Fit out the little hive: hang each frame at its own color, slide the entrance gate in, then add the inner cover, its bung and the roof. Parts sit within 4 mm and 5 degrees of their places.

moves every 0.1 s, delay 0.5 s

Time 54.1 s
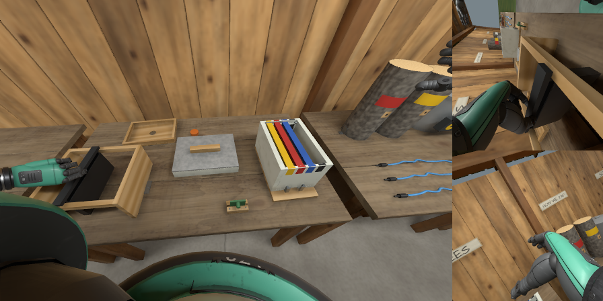C548 R601525321438520576569466565096t515488623i521606624m504606625r487607622l472604602e611583206 L377610319495571571400500493009t515471624i515437625m507457569r491460561l479460556e408592228 E510547

L501449500e478481501
L503449502e477478500
L508451506500501500500m500498499r499499499l500499499
L523461515500505500500
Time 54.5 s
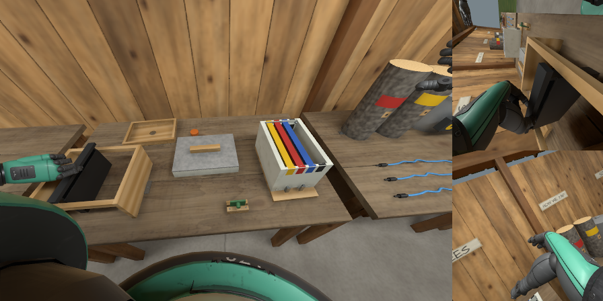C548 R601525321438520576569466565096t515488623i521606624m504606625r487607622l472604602e611583206 L376600319494571571400500493009t516471624i515437625m507457566r490460558l479460553e405589229 E510547

L539472524500507500500
L550481525500508500500r500498499
L556487521500508499500
L558490516501508499500
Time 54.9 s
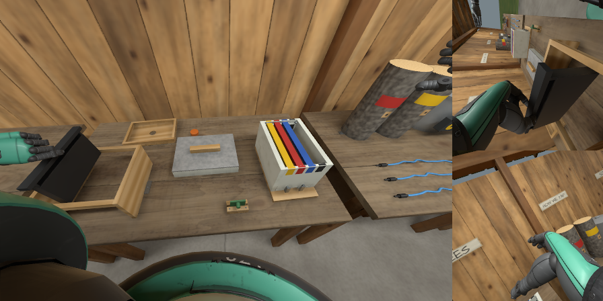C548 R601525321438520576569466565096t515488623i521606624m504606625r487607622l472604602e611583206 L377582319495571570400500493009t516471624i515437625m507457563r491459557l478459552e398583230 E510547

L559490514501508499500e497496511
L559491513500507499500
L559492512500507499500
L560493512501506499500
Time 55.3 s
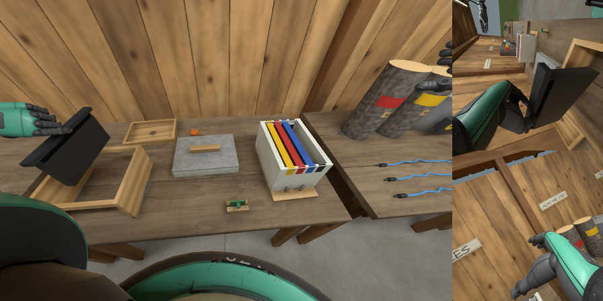C548 R601525321438520576569467565096t515488623i521606624m504606625r487607622l472604602e610583206 L395568328502571570400500503010t516471624i515437625m507455563r490458556l478458551e394579238 E510547

L560493512501506499500
L560493511501505500500
L560493510501504500500
L561494509501503499500t500480493
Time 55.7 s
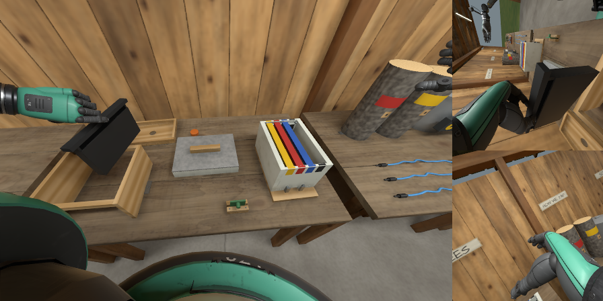C548 R601525321438520576569466564096t515488623i521606624m504606625r487607622l472604602e611583206 L420564335510572569401500514010t516471624i515437625m507455563r490457556l478458551e392576244 E510547

L561494509
L560495509500501498500e505481538
L560495509e519497544
L561495509e532510547
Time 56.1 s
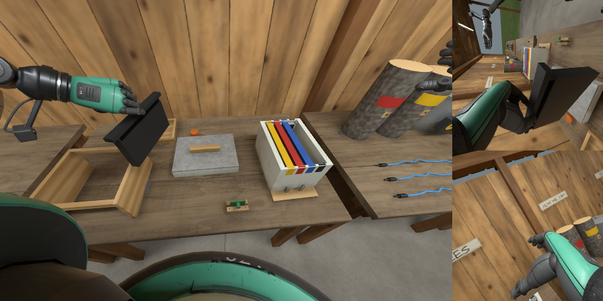C548 R601525321438520576569466564096t515488623i521606624m504606625r487607622l472604602e610583206 L446561340515571568402499522010t516471624i515437625m507455563r490457556l478458551e389569254 E510547

L563495509501500499500e541513547
L563496508501499499500e546512544
L563496507501498499500
L563496507501497499500
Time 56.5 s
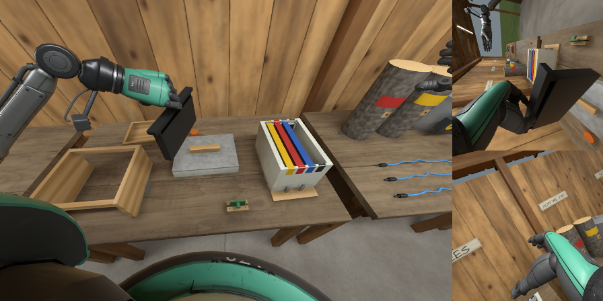C548 R601525321438520576569466564096t515488623i521606624m504606625r487607622l472604602e611583206 L472559344516572568403500523010t515471624i515437625m507455563r490457556l478458551e391562270 E510547

L564496506501496500500
L564497506501495500500
L564498506501495499500
L564499505501494499500
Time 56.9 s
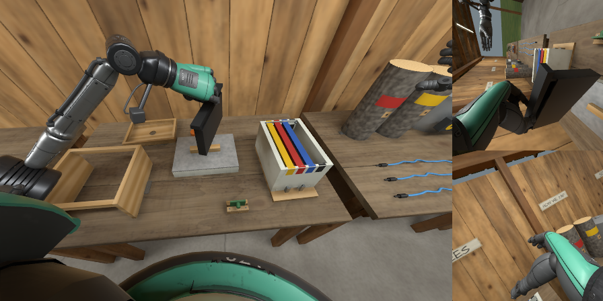C548 R601525321438520576569467565096t515488623i521606624m504606625r487607622l472604602e611583206 L499558347515572568402500522010t515471624i515437625m507455563r490457556l478458551e410566289 E510547

L564500504501494500500
L564501503501493500500
L564502503501492499500
L564505501501492499500
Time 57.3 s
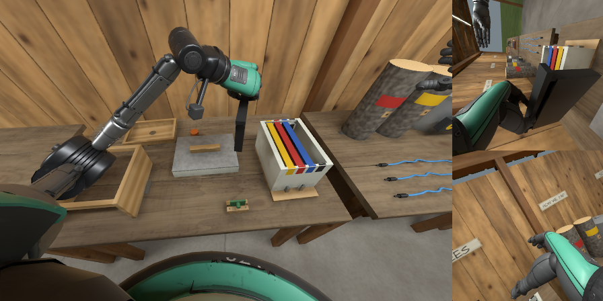C548 R601525321438520576569466564096t515488623i521606624m504606625r487607622l472604602e611583206 L525557350510571569401500515010t515471624i515437625m507455563r490457556l478458551e433565301 E510547

L561508499500493500500e552478497
L553510497501493500500e540472498
L543511496501494499500e531473497
L530511495501496499500e522480497
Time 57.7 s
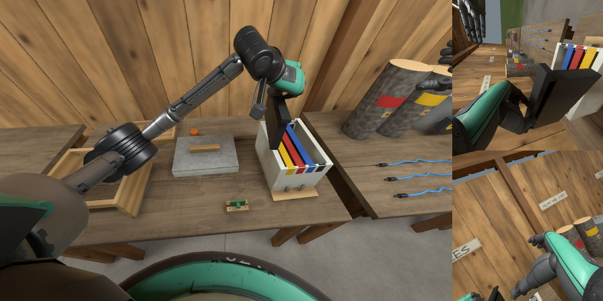C548 R601525321438520576569466565096t515488623i521606624m504606625r487607622l472604602e611583206 L549557352504572570400499506010t515471624i515437625m507455563r490457556l478458551e452562305 E510547

L519508496501497499500e514487497
L509504498e507493499
L503500499
hold
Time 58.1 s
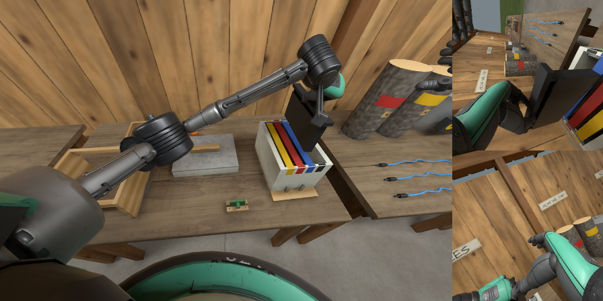C548 R601525321438520576569467564096t515488623i521606624m504606625r487607622l472604602e610583206 L575562352494571570400499493010t515471624i515437625m507455563r490457556l478458551e476551304 E510547

hold
hold
L500505500501500500500e499498501
L500513501e497494503
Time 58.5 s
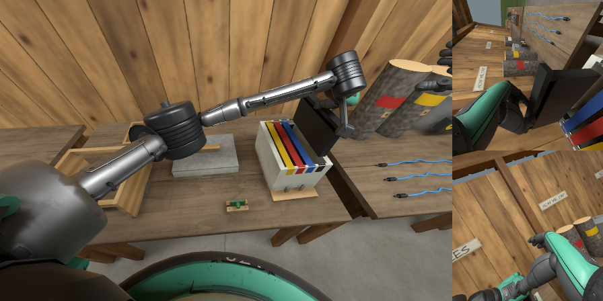C548 R601525321438520576569467565096t515488623i521606624m504606625r487607622l472604602e610583206 L583565351492571570401500489010t515471624i515437625m507455563r490457556l478458551e480547303 E510547

L500523501501500501500e495494503
L499532500e496496503
L499538500e496501501
L499543500e498511498
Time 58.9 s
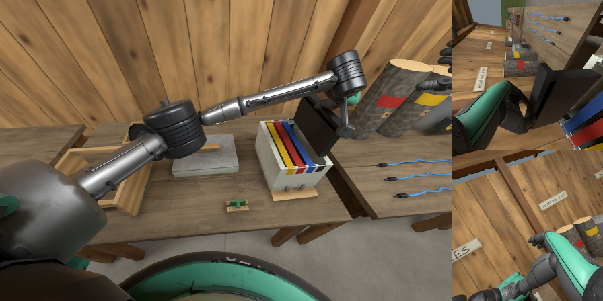C548 R601525321438520576569466565096t515488623i521606624m504606625r487607622l472604602e610583206 L583565351493571570401500489010t515471624i515437625m507455563r490457556l478458551e480547303 E510547

L499540499e500516496
L500534498e501516496
L500524499e501510497
L500516499
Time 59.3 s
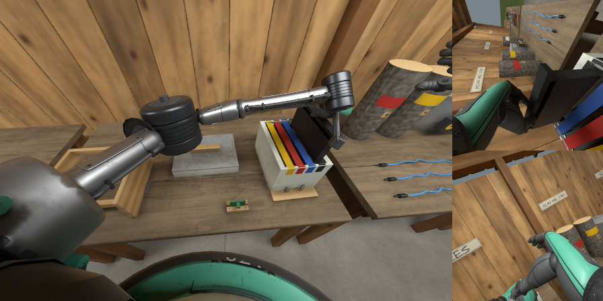C548 R601525321438520576569467565096t515488623i521606624m504606625r487607622l472604602e610583206 L583575351492570571401499489010t515471624i515437625m507455563r490457556l478458551e479545304 E510547

L499506499t502480494
L499501499
L499499500
hold
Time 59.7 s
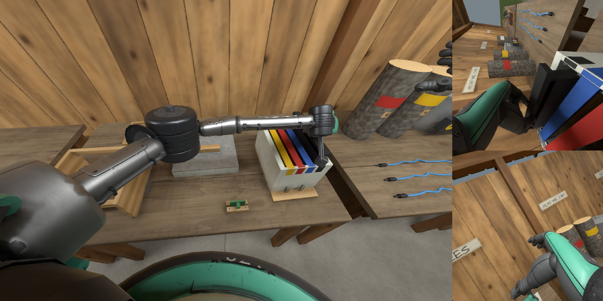C548 R601525321438520576569467565096t515488623i521606624m504606625r487607622l472604602e610583206 L583593351492570571401500489010t515471624i515437625m507455563r490457556l478458551e479551303 E510547

hold
hold
L500502500
L500504500500499500500
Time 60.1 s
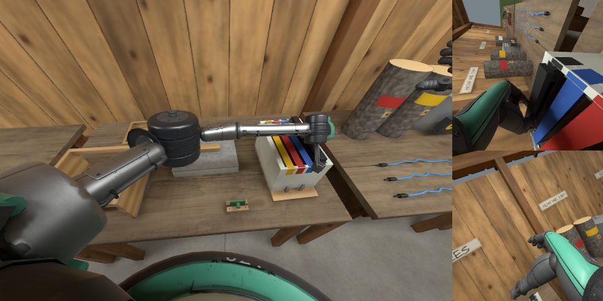C548 R601525321438520576569466565096t515488623i521606624m504606625r487607622l472604602e610583206 L582596351492570571401500489010t515471624i515437625m507455563r490457556l478458551e479552302 E510547

L500505500
L500505500t501485496i502515496
L500503500t501495499i501505499
Lt500501500i500499500
Lt500501500
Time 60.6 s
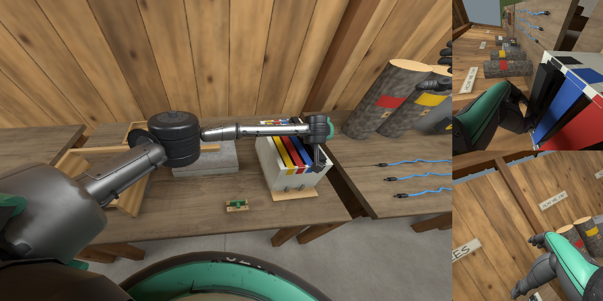C548 R601525321438520576569467565096t515488623i521606624m504606625r487607622l472604602e610583206 L582597352491570571401500488010t515471624i515437625m507455563r490457556l478458551e479553302 E510547

Lt499502500i500498500
Lt500502500i500497500m500500502r500501501l500501501
Lt500502500i500497500m500499504r500501502
Lm499502507r500502506l501502505
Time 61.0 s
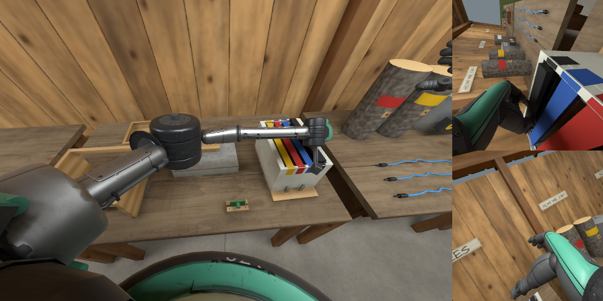C548 R601525321438520576569467565096t515488623i521606624m504606625r487607622l472604602e610583206 L582599352491570571401500488012t516472624i515436626m507455563r490457556l478458551e479553302 E510547

Li500499500m499502508r500501504l501501503
Lm500501504l501501506
Lm500500502r500502503
Lm500500502r500502503l500501504
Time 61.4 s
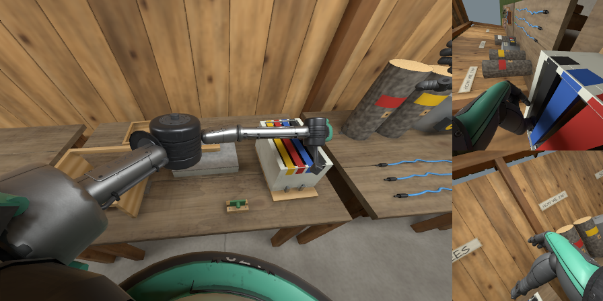C548 R601525321438520576569466565096t515488623i521606624m504606625r487607622l472604602e610583206 L583599352491570571401500488015t515474624i515433626m507454565r490458557l478459552e479553302 E510547

Lr500501503
Lm500500502r500500502
hold
L500499500m500500501r500499501
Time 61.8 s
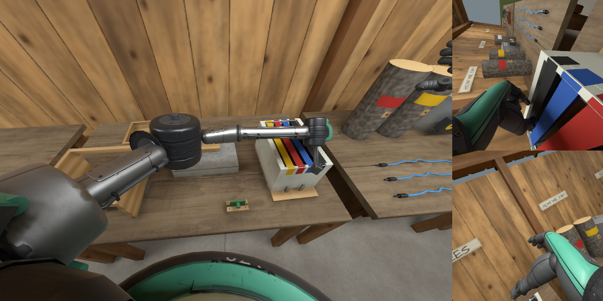C548 R601525321438520576569466565096t515488623i521606624m504606625r487607622l472604602e610583206 L583599352491570571401500488015t515474624i515432626m507456571r490460561l479461558e479553302 E510547

L500494500r500499501
L500488500
L500486500
L500487500
L500492500
L499497500
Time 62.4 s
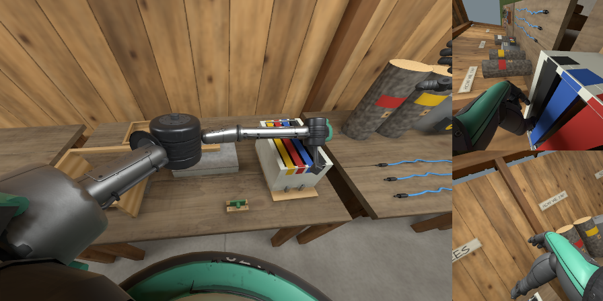C548 R601525321438520576569466565096t515488623i521606624m504606625r487607622l472604602e610583206 L582599352491570571401500488015t515475624i515432626m506457574r490460565l478461560e479553302 E510547

hold
hold
hold
Lt500504501i499495501
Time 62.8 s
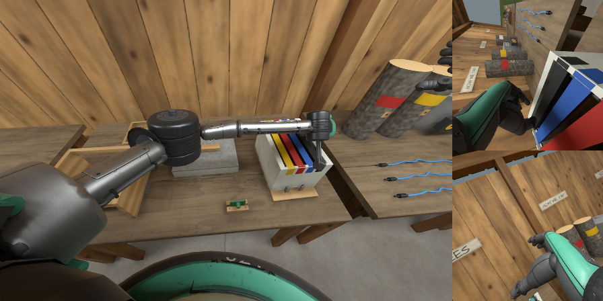C548 R601525321438520576569466565096t515488623i521606624m504606625r487607622l472604602e610583206 L583594352491570571401500488015t515475624i515432626m506457574r490460566l478461560e479551303 E510547

Lt500515502i499482502
Lt500528501i500471500
Lt500531498i501470497
Lt500523496i501481496
Lt500512497
hold
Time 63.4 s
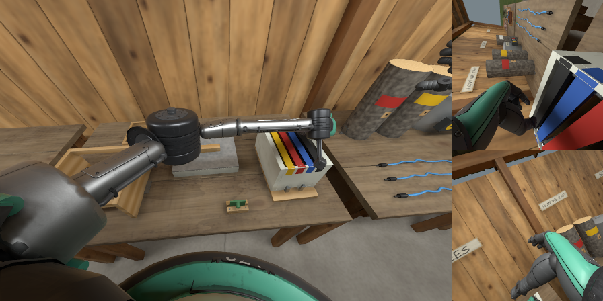C548 R601525321438520576569466565096t515488623i521606624m504606625r487607622l472604602e610583206 L582593352491570571401500488019t515477625i515428626m506457574r490460566l478461560e479551303 E510547

hold
hold
hold
hold
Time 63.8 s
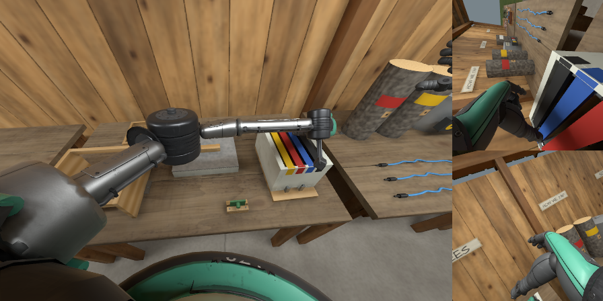C548 R601525321438520576569466565096t515488623i521606624m504606625r487607622l472604602e610583206 L582593352491570571401500488068t515510624i515396624m506457574r490460566l478461560e479551303 E510547

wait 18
L498497493t500494502i500506502
L495494486501500500500t500488502i500513502
L490492477t500485501i500516498
L484492470502501500500t500489499i500512496
L474494463502501500500t500492494i500509488e473501508
L465497459503500501500t500491489i501511485
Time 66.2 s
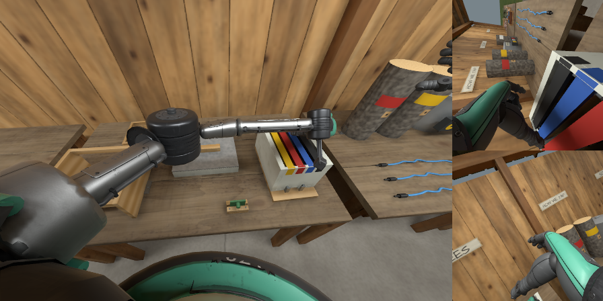C548 R601525321438520576569467565096t515488623i521606624m504606625r487607622l472604602e610583206 L582593351491570571401500488070t515511623i515396624m506457574r490460566l478461560e478551303 E510547

L457501458503500501500t501489484i501510488
L453506458503500501500t501490487i501510494
L451509460504500502500t501489492i501509498e464507502
L450512463505500502500t501491497i501506499e465506500
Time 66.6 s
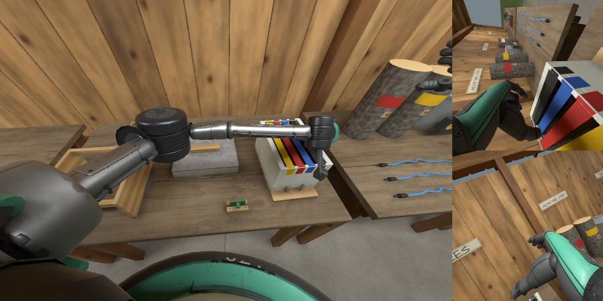C548 R601525321438520576569466565096t515488623i521606624m504606625r487607622l472604602e610583206 L577590341492568573401501489046t515496624i515413622m506457574r490460566l478461560e473552305 E510547

L449517465504500502500t500496499i500504500e464508497
L449520467504500501500i500502500e464510493
L449525470504500501500e464511490
L450531473504500502500t500497500e465512488
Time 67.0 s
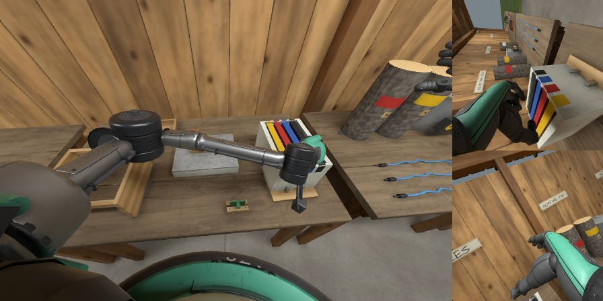C548 R601525321438520576569466565096t515488623i521606624m504606625r487607622l472604602e610583206 L555591321493564577400501490024t516481607i517429608m506457574r490460566l478461560e453555307 E510547

L456537479504500502500t501497500e468512487
L463540485503500501500i501503499e473512486
L473539493i500501500e480510488
L483535499501500501500t500498499i500503499e488509491
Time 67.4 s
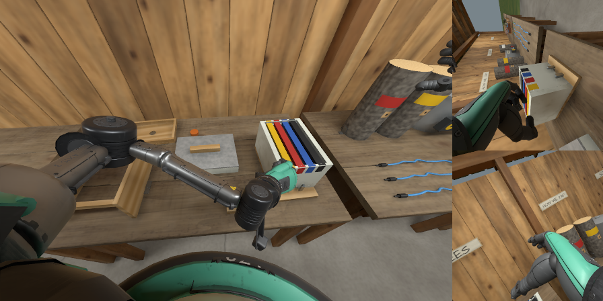C548 R601525321438520576569466565096t515488623i521606624m504606625r487607622l472604602e610583206 L536598309493559580400501491017t516477606i517432608m506457574r490460566l478461560e441558306 E510547

L491526501t500499500i500499500e495507494
L495517501i500499501e498504496
L497509501
hold
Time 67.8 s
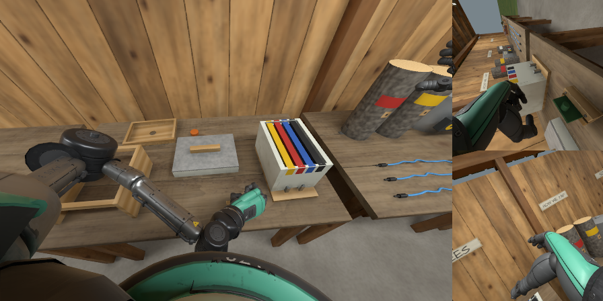C548 R601525321438520576569466565096t515488623i521606624m504606625r487607622l472604602e611583206 L518615301493555583400501491013t517474606i518434607m506457574r490460566l478461560e425564299 E510547

hold
hold
hold
L501508498
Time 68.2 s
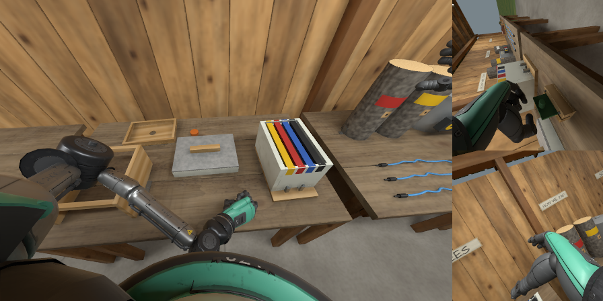C548 R601525321438520576569466565096t515488623i521606624m504606625r487607622l472604602e610583206 L515623301493554584400500492013t517473606i518433608m506457574r490460566l478461560e423566297 E510547

L501516497
L501519497
L501516499
L500510499
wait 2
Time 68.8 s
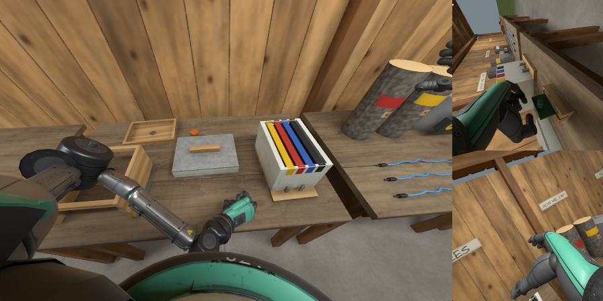C548 R601525321438520576569466565096t515488623i521606624m504606625r487607622l472604602e610583206 L515626301493554584400500491013t517473606i517433608m506457574r490460566l478461560e424568296 E510547

Lt500498500i500503499
Lt500495501i500505500
Lt500496500i500505500
Lt500497500i500505500
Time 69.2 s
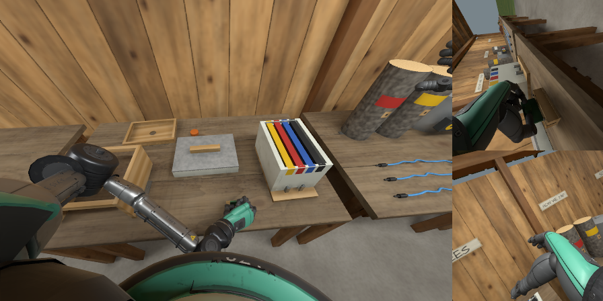C548 R601525321438520576569466565096t515488623i521606624m504606625r487607622l472604602e610583206 L515631300493554584400500491013t517473606i517433608m506457574r490460566l478461560e425570295 E510547

Lt500498500i501505500
Lt500498500i501505500
Lt500499500i500501500
Lt500500498i500502498
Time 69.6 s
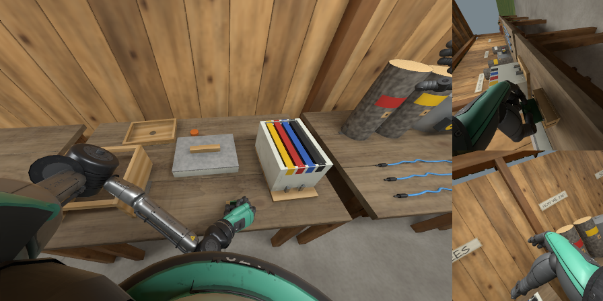C548 R601525321438520576569466565096t515488623i521606624m504606625r487607622l472604602e610583206 L515631300493554584400500492007t517469607i518437608m506457574r490460566l478461560e425570295 E510547

Lt501497498i501504497m500500497r500500497l501500497
hold
Lt501496499i501505499m500500497r500500497
Li500505498m500500497r500500497l501499497
Lt500498499i500504499m500500497
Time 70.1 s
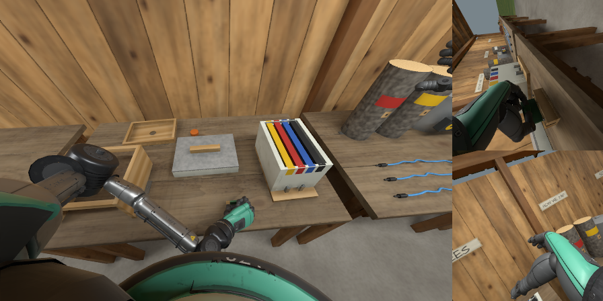C548 R601525321438520576569466565096t515488623i521606624m504606625r487607622l472604602e610583206 L515631300493554584400500492004t517468607i518441609m506457574r490460566l478461560e425570295 E510547

Lt500499499i500503499m500500497r500499497
Lm500499498l500499499
Lr499499499
Lr499499500
